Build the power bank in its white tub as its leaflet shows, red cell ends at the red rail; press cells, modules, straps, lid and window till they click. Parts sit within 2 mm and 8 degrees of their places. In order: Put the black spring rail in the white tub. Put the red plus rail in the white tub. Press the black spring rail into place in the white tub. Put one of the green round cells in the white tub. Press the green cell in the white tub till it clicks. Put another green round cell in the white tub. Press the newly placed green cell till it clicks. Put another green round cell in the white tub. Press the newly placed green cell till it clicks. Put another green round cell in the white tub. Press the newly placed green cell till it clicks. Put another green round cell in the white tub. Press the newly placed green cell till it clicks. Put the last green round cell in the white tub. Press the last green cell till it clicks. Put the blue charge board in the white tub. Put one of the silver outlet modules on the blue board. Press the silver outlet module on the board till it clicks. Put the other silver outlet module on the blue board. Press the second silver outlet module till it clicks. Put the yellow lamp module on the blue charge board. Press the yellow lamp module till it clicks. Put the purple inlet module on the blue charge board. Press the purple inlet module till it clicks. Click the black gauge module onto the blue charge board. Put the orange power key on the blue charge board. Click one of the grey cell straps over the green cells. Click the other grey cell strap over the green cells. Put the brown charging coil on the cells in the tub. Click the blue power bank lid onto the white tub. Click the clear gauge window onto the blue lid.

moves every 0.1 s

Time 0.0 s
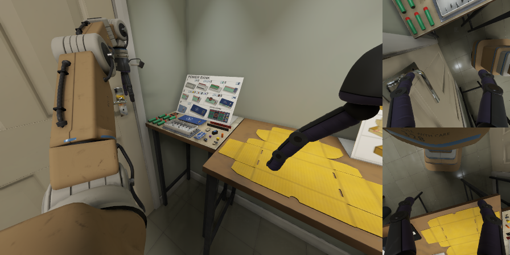C525 R541532271500600500446500584126t500426646i500574647e543485205 L433532397500600500554500416126t500575646i500426647e442497335 E556526

R500499498 L500499498t500499500i500501500
L500496498t500488500i500512500
L500491498t500488500i500512500
L500491498t500490500i500511500
Lt500493500i500511500
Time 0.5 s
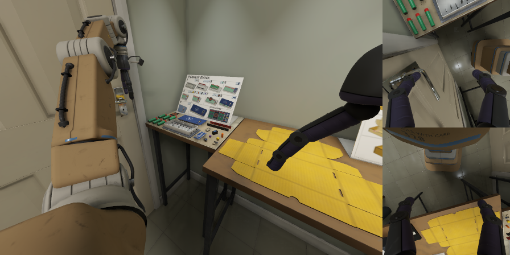C525 R541532271500600500446500584126t500426646i500574647e543485205 L433529397500600500554500416107t500562646i500439647e443499337 E556526

L500498497t500494500i500511500
Lt500495500i500511500
Lt500494500i500511500
Lt500493500i500511500
Lt500492500i500511500
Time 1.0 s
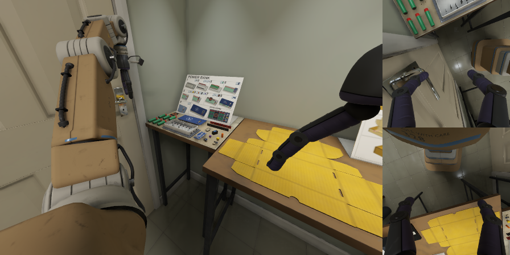C525 R541532271500600500446500584126t500426646i500574647e543485205 L433529397500600500554500416077t500551647i500457647e443499337 E556526

L500498496t500492500i500512500
Lt500492500i500512500
Lt500492500i500512500
Lt500493500i500513500
Lt500489500i500513500
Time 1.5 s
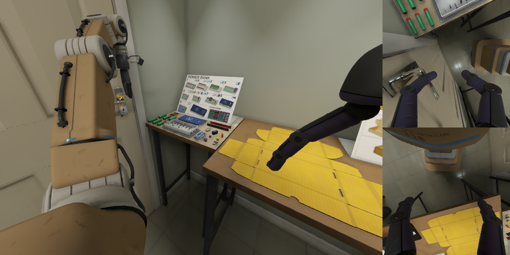C525 R541532271500600500446500584126t500426646i500574647e543485205 L433529396500600500554500416050t500539647i500473647e443498336 E556526

Lt500488500i500512500
Lt500487499i500506499
R499498498 L499498498t500487499i500505499
R499495498e499497502 L499494497t500487500e498501504
R499489498e497491501 L500489497t500497499i500509498e496497504
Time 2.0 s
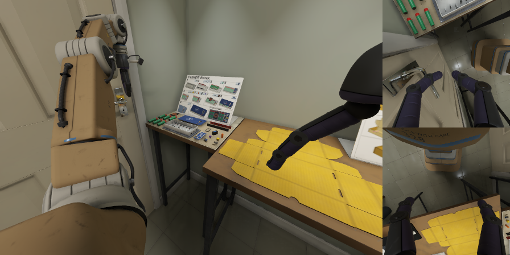C525 R541531271500600500446500584126t500426646i500574647e543485205 L433529396500600500554500416016t500518646i500485646e442499337 E556526

R499484498e496485501 L499484498t500499500i500501500e496492505
R499480498e495481501 L499480498t500494498i500506498e497489506
R500476498e495480501 L500475498t500485495i500516493e498487506
R500472498e496481502 L500472497t500500501i500499500e502485505
R500472498e497481503 L500472497t500504502i500492503e503482503
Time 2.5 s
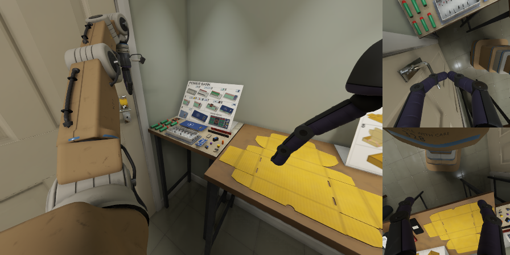C525 R543530272500600500446500584126t500426646i500574647e543484205 L435528397500600500554500416000t500510644i500495643e443502340 E556526

R499477498e497481503 L500476498e501482502
R500479498501500499500e498481503 L500479498e499482502
R500478498e498481503 L500479498e499482501
R500478498e499482503 L500478497e500482501
R500478498e499483504 L500477497e501482501
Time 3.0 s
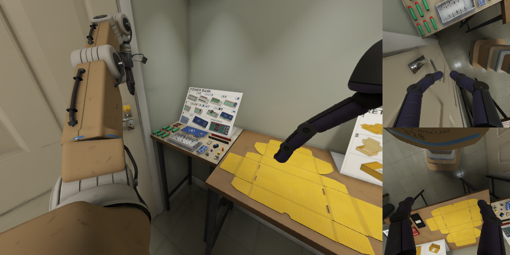C525 R545530273501600500445500584126t500426646i500574647e544486206 L436527399500600500554500416013t500515646i500486646e445503341 E556526

R500479498e499483504 L501479498e499483502
R500480498e499482504 L501480498e499483502
R500479499e499482504 L500479498e499482502
R500478498e499482504 L500477497e500481502
R500479498e499482504 L500478497e500482501
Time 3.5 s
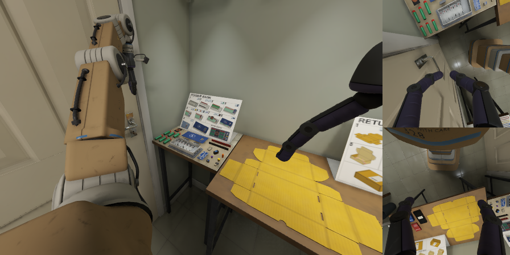C525 R546530274501600500446500584126t500426646i500574647e544486207 L438527399500600500554500416013t500515646i500486647e447504342 E556526

R500479498e499483504 L500479497e499483502
R499479498e499483504 L500480498e499483502
R499479498e499482504 L500479498e500482502
R500479498e499482504 L500479497e499482502
R500482498500500501500e499482503 L500481497e497483501
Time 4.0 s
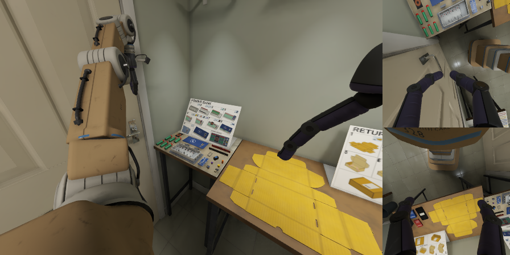C525 R547530275500600500446500584126t500426646i500574647e545487208 L439528400500600500554500416013t500515646i500486647e448504343 E556526

R500487498e499483503 L500486497e495482499
R500492498500500500500e500490503 L500492497e497488499
L500497497
hold
hold
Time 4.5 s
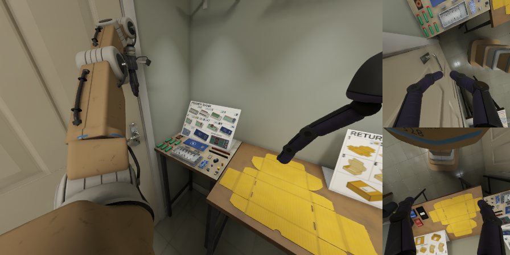C525 R548532275500600500446500584126t500426646i500574647e545486208 L439529401500600500554500416013t500515646i500486647e447503342 E556526

hold
hold
R499496497 L500496497e500499501
R499492498e500495503 L500492497e500495501
R500487498e500491504 L500487497e500490502
R500482498e499486504 L500482497e500486502
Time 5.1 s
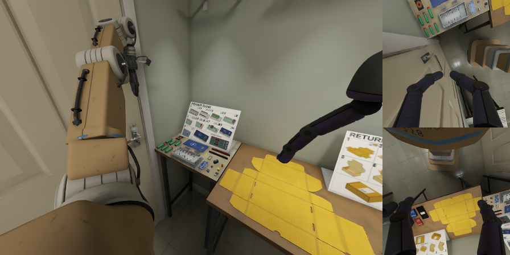C525 R548532275500600500446500584126t500426646i500574647e545486208 L440529401500600500554500416013t500515646i500486647e447503342 E556526

R500477498e499482504 L500477497e501484503
R499473497e500482504 L500473497e503483504
R499473497e500483505 L500474497e505482504
R500476498e500483505 L500476497e503482502
R500480498e500483504 L500479497e501482502
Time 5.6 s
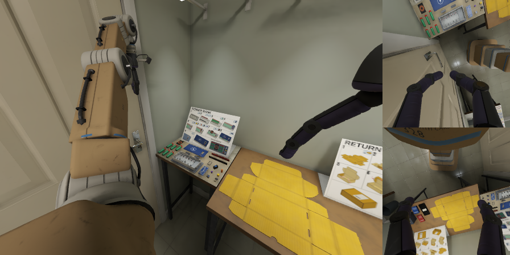C525 R548530276500600500446500584126t500426646i500574647e546486209 L440527401500600500554500416013t500515646i500486647e449503343 E556526

R500479498e499482504 L500479497e500482502
R500478498e499482504 L500478497e500481502
R499479497e500481503 L500479497e499482502
R499479497e500481503 L500479497e499481502
R500478498e500481504 L500478496e500481501
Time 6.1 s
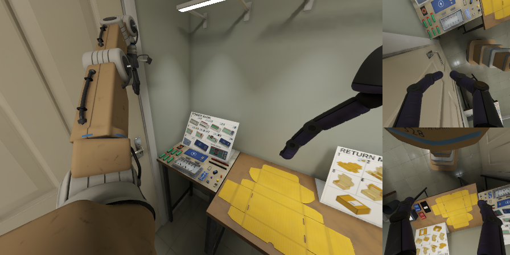C525 R548531276500600500446500584126t500426646i500574647e546486209 L441528401500600500555500416013t500515646i500486647e449503344 E556526

R500478498e500482504 L500478496e500481502
R500479498e500482504 L500478497e500482502
R500478498e499482504 L500478497e501482502
R500479497e499482504 L500479497e500482502
R499478497e500482504 L500478497e501482502
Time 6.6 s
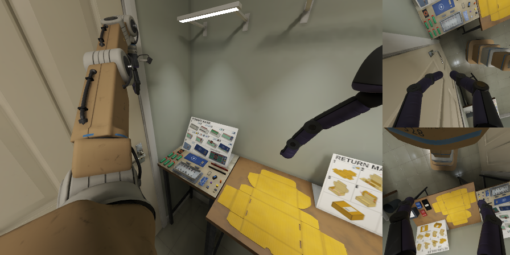C525 R549531276500600500446500584126t500426646i500574647e546486209 L441528401500600500555500416013t500515646i500486647e449503344 E556526

R499477497e500482504 L500478496e500481502
R500478498e500482504 L500478496e500481501
R500481497e499482504 L500480496e498482502
R500484497e499482503 L500484497e495483501
R499488498e499485503 L500489497e495484499
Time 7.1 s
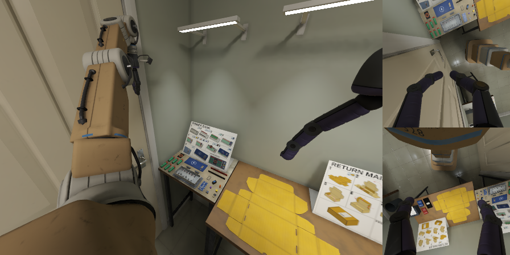C525 R549531276500600500446500584126t500426646i500574647e546486209 L441528402500600500554500416013t500515646i500486647e449503344 E556526

R499493498e500494503 L500494496e498492499
Re500501504
hold
hold
hold
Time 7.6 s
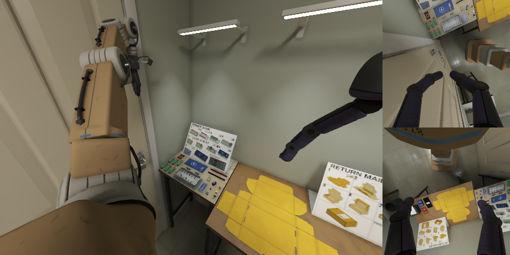C525 R549532276500600500446500584126t500426646i500574647e546486209 L441529401500600500554500416013t500515646i500486647e448503343 E556526

hold
B499502498
B498507493
B497513486
B495519479
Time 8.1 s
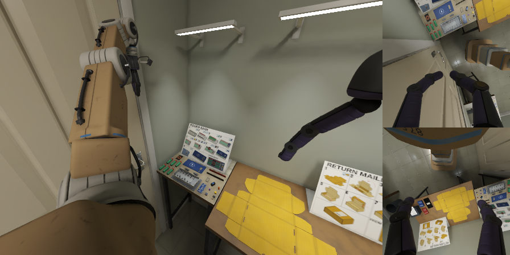C525 R549532276500600500446500584126t500426646i500574647e546486210 L441529402500600500554500416013t500515646i500486647e447503343 E556526

B493525474
B492530469
B491535464
B490539460
B489541456
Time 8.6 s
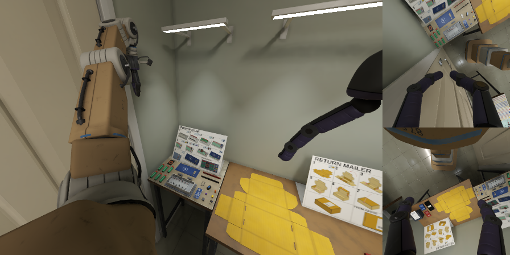C525 R549532276500600500446500584126t500426646i500574647e548486209 L441529402500600500554500416013t500515646i500486647e448503341 E556526

B489544454
B488546452
B488546452
B489546452
B489545453
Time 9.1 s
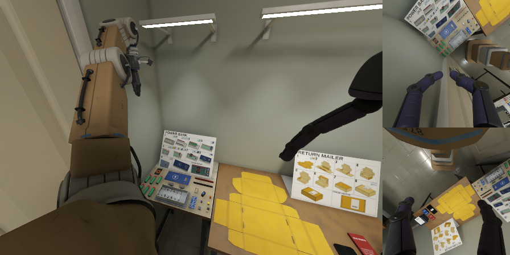C525 R549532276500600500446500584126t500426646i500574647e549486208 L441529402500600500554500416013t500515646i500486647e449503340 E556526

B489543455
B490539459
B490536463
R501499496 L501498495 B491532467
B493526472
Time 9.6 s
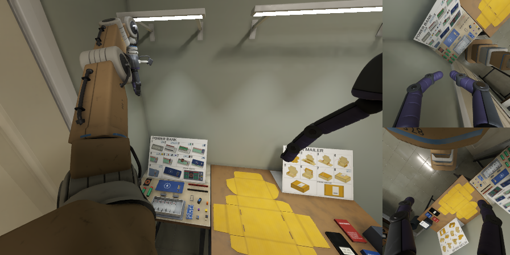C525 R549532276500600500446500584126t500426646i500574647e548486208 L441529401500600500554500416013t500515646i500486647e449503341 E556526

B495521478
B496515484
B497508491
hold
hold
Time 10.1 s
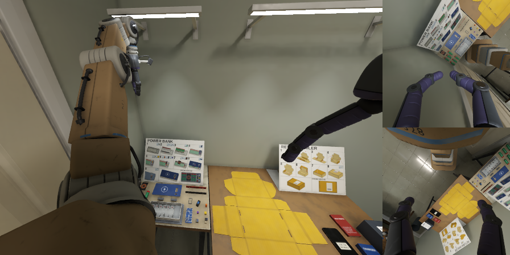C525 R549532276500600500446500584126t500426646i500574647e547486208 L441529401500600500554500416013t500515646i500486647e449502342 E556526

hold
hold
E500501
E502514
E506541
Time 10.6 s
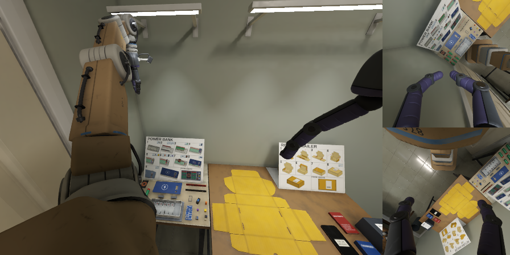C527 R549531276500600500446500584126t500426646i500574647e546485208 L442528402500600500554500416013t500515646i500486647e449502343 E556528

E510571
E513590
E512587
E509563
hold
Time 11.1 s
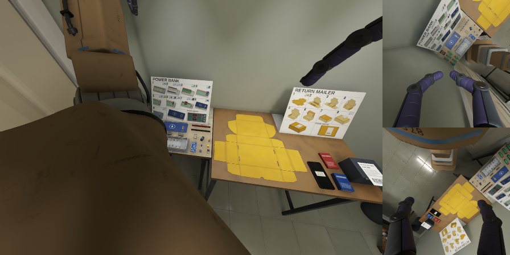C549 R552524276500600500450500587126t500426646i500574647e545478209 L451521408500600500550500413013t500515646i500486647e455495349 E560550

hold
hold
hold
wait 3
L500500497
L503503499500499499500
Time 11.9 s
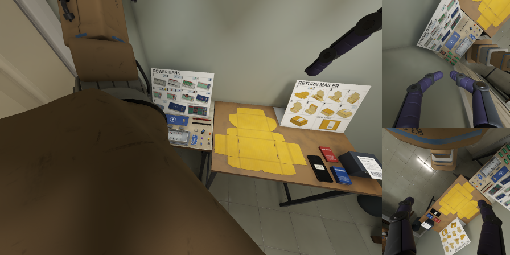C552 R552523276500600500451500587126t500426646i500574647e545477209 L453520409500600500549500413013t500515646i500486647e456494350 E560552

L508509501499497498500
L514516505499495498500
L519521508499493497500
L525528509498491496500
L530535509497488495500
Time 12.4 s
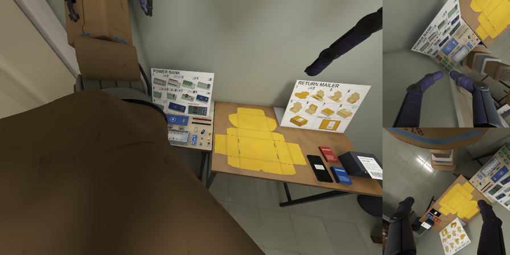C552 R552523276500600500451500587126t500426646i500574647e545477209 L464533414505600496560493420013t500515646i500486647e459496352 E560552

L536541508496486493500e507514511
L541547506494484492500e507517513
L546553503492481492500e509517512
L550558497491478492500e510517511
L552564490488474492500e508520511
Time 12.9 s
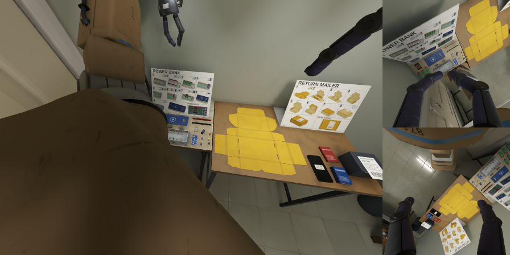C552 R552523276500600500451500587126t500426646i500574647e545477209 L489562415521597485582474449013t500515646i500486647e464502357 E560552

L546569485485469493500e504525513
L527572486484463495500e496530514
L497581490482454498500e484538514
L461586495481445502500e470546512
L430591494480438506500e459550505
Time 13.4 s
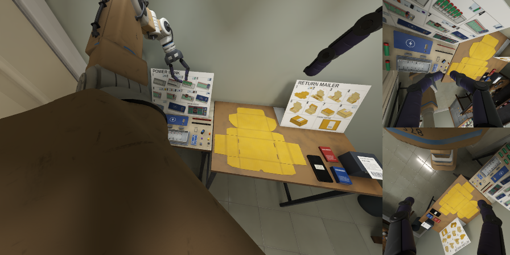C552 R552523276500600500451500587126t500426646i500574647e544477209 L488607411539590479588471537013t500515646i500486647e459520363 E560552

L412593486480435509500e452552498
L408589473481434510500e452550492
L424582464483434504500e451548482
L472566467488438489500
L532544481495441472500
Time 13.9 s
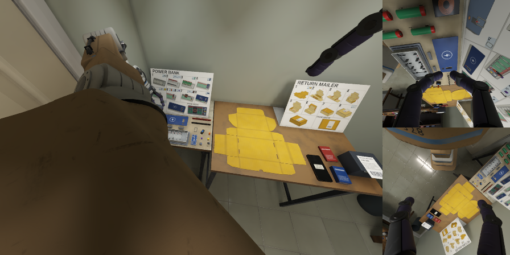C552 R552523276500600500451500587126t500426646i500574647e544477209 L456643402546589493523496597013t500515646i500486647e436543360 E560552

R496499499 L500496500500499500500 B500500500
L500497499500499499500
hold
hold
hold
hold
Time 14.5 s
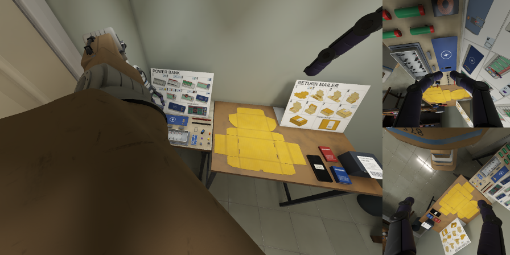C552 R552523276500600500451500587126t500426646i500574647e545477209 L457643403546588494522496598013t500515646i500486647e437543359 E560552

L505496497
L516495496500500498500
L529492495500499496500
L540488493500498495500
L549483490500496494500
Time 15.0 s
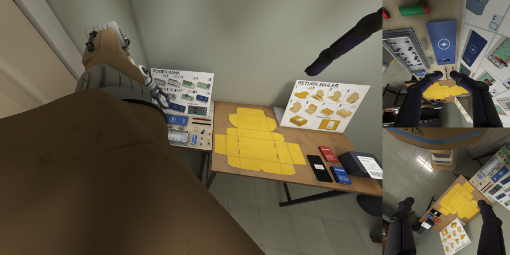C552 R552523276500600500451500587126t500426646i500574647e545477209 L469641401551586494520495598013t500515646i500486647e441538361 E560552

L554477487500494492500
L555470483499492491500
L552464481498489490500
L546458479498486490500
L538455479497484490500
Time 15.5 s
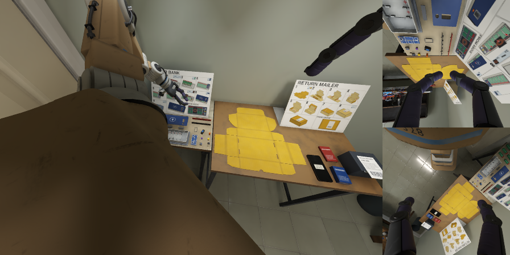C552 R552523276500600500451500587126t500426646i500574647e545477209 L495627394563578502503494600013t500515646i500486647e450520362 E560552

L530452479496482489500
L522452480495480489500e503465486
L515455483496480490500e503469485
L509458486496481490500e500472484
L504464488496483491500e497478485
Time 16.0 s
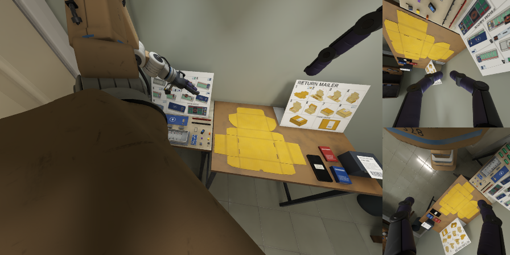C552 R552523276500600500451500587126t500426646i500574647e545477210 L509599385572565525463505593013t500515646i500486647e452500354 E560552

L502472491497486492500e497485489
L500479493498489494500
L499487495499494497500
hold
hold
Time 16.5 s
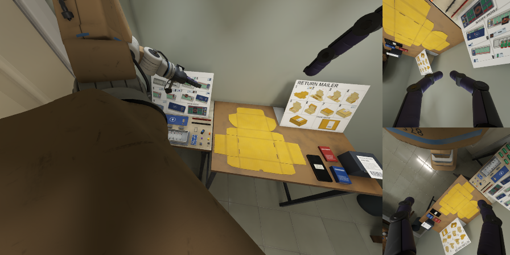C552 R552523277500600500451500587126t500426646i500574647e545477210 L509590383572560535449512585013t500515646i500486647e452494349 E560552

hold
L500499498500500499500
L502500498499499499500
L505502498498498498500
L509504498497497495500
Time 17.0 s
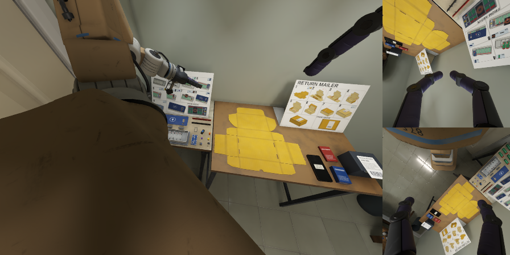C552 R552523277500600500451500587126t500426646i500574647e545477210 L511591383572559535448514584013t500515646i500486647e451495350 E560552

L512506498496495493500
L516508497495493492500
L519509497493491490500
L522509498491489487500
L523508499490487486500
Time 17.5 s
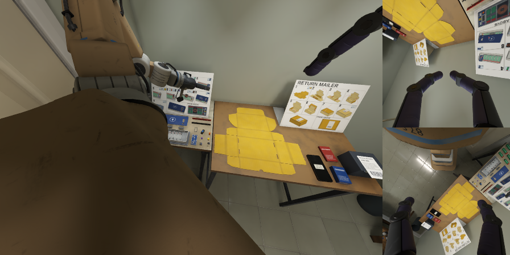C552 R552523277500600500451500587126t500426646i500574647e545477210 L520596382577551539440534573013t500515646i500486647e446509357 E560552

L523507499489486485500
L523506500488483483500
L520504503486480482500
L517502505484478482500
L512502508483476481500
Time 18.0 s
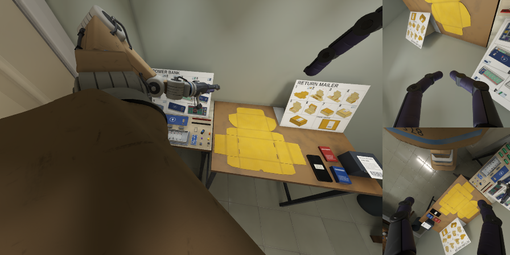C552 R552523277500600500451500587126t500426646i500574647e545477209 L531599384576539552437565542013t500515646i500486647e438536360 E560552

L505503510482473481500e489560490
L498505512481471481500e491563484
L488509513480469482500e493561478
L481513512479468482500e497558474
L473518510477467483500e499556468
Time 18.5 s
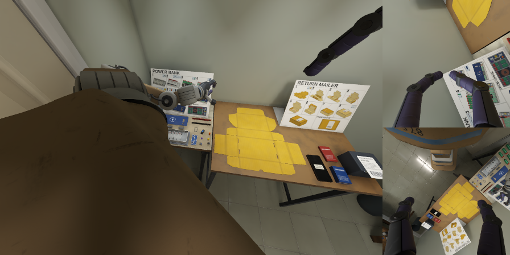C552 R552523277500600500451500587126t500426646i500574647e545477210 L528605393551542575463590476013t500515646i500486647e434569351 E560552

L467521506476465483500e501553464
L461522503476463480500e506549461
L459521499476461478500e509544460
L457522494475460477500e512537461
L458525487476460477500e514531462
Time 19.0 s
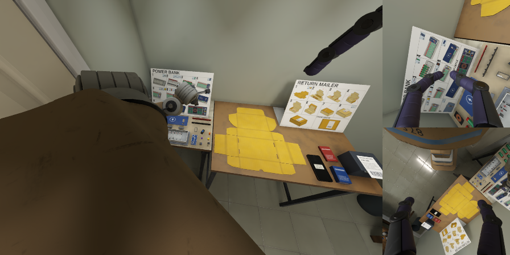C552 R552523277500600500451500587126t500426646i500574647e545477210 L507618394518566573531567432013t500515646i500486647e437595328 E560552

L461528480477461479500e513524464
L464530475478463482500e513519467
L469528470479467484500
L474526468480471486500e513512473
L480522469483475489500e511509477
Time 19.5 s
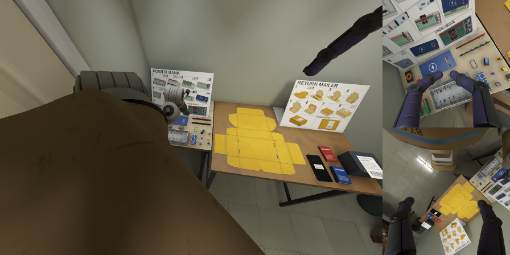C552 R552523277500600500451500587126t500426646i500574647e545477210 L487635380505589545587519453013t500515646i500486647e445607308 E560552

L485518471485478492500e509506481
L488514474487482494500e508505484
L492510479490487495500e507503488
L495506486494491497500e504502493
L497502493497496499500
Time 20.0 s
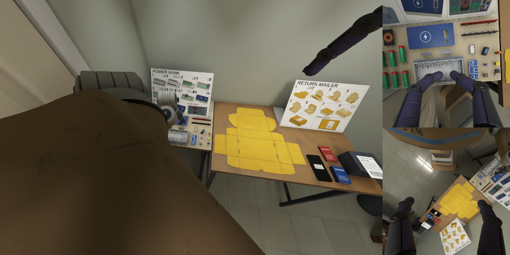C552 R552523277500600500451500587126t500426646i500574647e545477210 L482643367505596526598500480013t500515646i500486647e449609298 E560552

L499500497499499500500
L500498499
hold
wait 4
L499498499
hold
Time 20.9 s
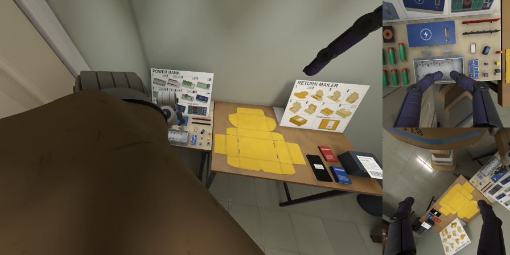C552 R552523277500600500451500587126t500426646i500574647e545477210 L481644367505597525598500481013t500515646i500486647e449609298 E560552

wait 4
L500498499
hold
hold
B500501500
B501509500
B504520500
B505526500
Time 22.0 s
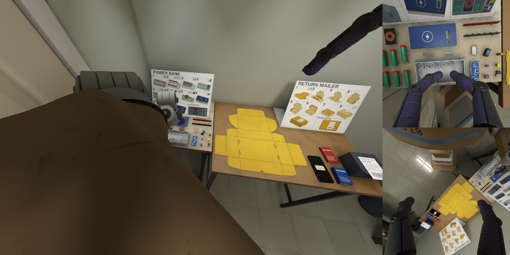C551 R552523277500600500451500587126t500426646i500574647e544478214 L481643368505597526598500481013t500515646i500486647e448609302 E560552

B505523500
B502512500
hold
hold
hold
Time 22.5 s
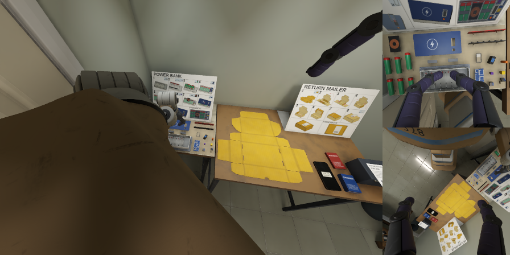C552 R552523276500600500451500587126t500426646i500574647e545476209 L481643366505597526598500481013t500515646i500486647e448609298 E560552

hold
hold
hold
hold
hold
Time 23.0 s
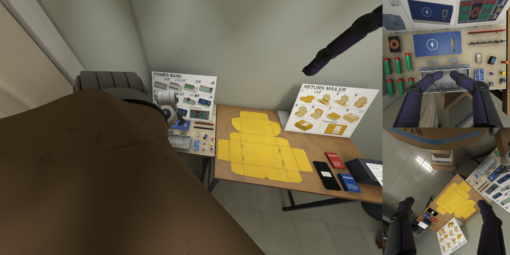C552 R552523277500600500451500587126t500426646i500574647e545477210 L481644367505597525598500481013t500515646i500486647e449609298 E560552

hold
R500500498 L500499499
R499504500e500507503 L500504500e505506499
R499509499e500512502 L500509499e507513496
R499510497e500513501 L500509498e506514496
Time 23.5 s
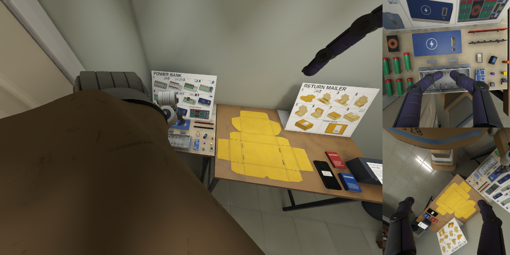C552 R552523277500600500451500587126t500426646i500574647e545478211 L481644367505597525598500481013t500515646i500486647e450610297 E560552

R500505497e501508501 L499504498e505509498
hold
hold
hold
hold
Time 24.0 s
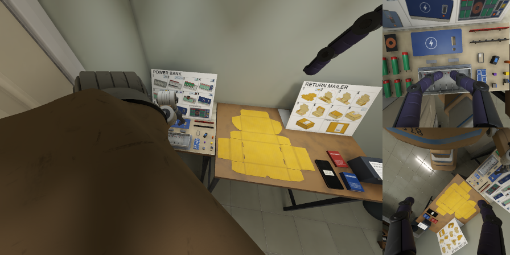C552 R552523277500600500451500587126t500426646i500574647e545477210 L481643367505597525598500481013t500515646i500486647e451610297 E560552

L506498501499506502500
L513497504498513504500
L522495508497523506500
L529495510496531507500
L532497511496534507500
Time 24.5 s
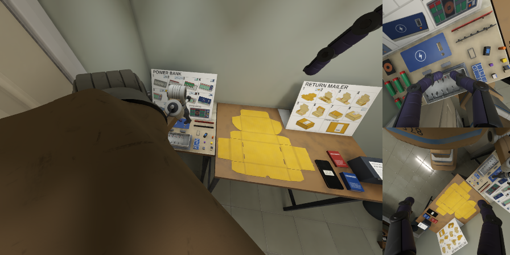C552 R552523277500600500451500587126t500426646i500574647e545477210 L492643371503598519583508444013t500515646i500486647e456610306 E560552

R499499497 L533499511496536507500
L533504511495536506500
L534509511495535505500
L535516512495535504500
L535522512495536503500
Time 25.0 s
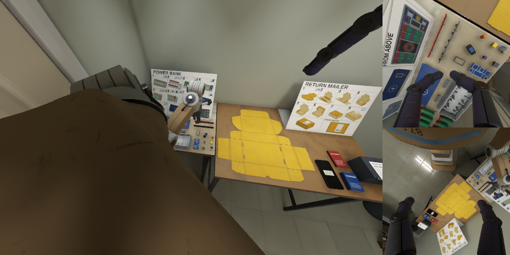C552 R552523277500600500451500587126t500426646i500574647e544477210 L509648377501600508535507406013t500515646i500486647e474608317 E560552

L533525511495534502500
L530525510496531501500
L521518506497523500500
L513510503499514499500
L506503501500507499500
